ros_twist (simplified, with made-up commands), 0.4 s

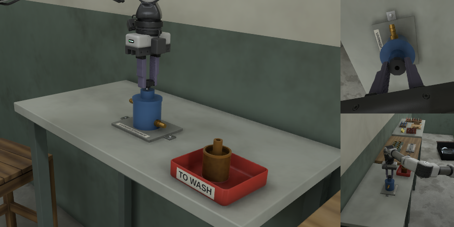R 743 181 987, -1 -1 -100, 90 43 -1, 29. Camera 435 -712 1241, 36 87 -34, 93 -37 4

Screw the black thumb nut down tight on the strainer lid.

twist: {linear: {x: 0.000, y: 0.000, z: -0.008}, angular: {x: 0.00, y: -0.01, z: -1.50}}
gripper: {position: 0.000}
